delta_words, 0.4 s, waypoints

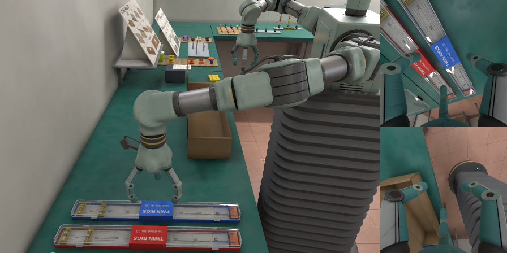R 259 446 1347, 0 100 0, 76 0 -65, 74, tips 0 -45 147, 39 23 147, -39 22 146. L -78 537 590, 0 100 0, 1 0 100, 100, tips 0 58 147, 50 -29 146, -50 -29 147. Base. Camera 1436, 1 50 86, 100 -2 0

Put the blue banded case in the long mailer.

R right 0 open 1i500500500m500500500 L left 3 down 81 near 4 tipaway 0 open 1t500500500i500500500m500500500 B500500500
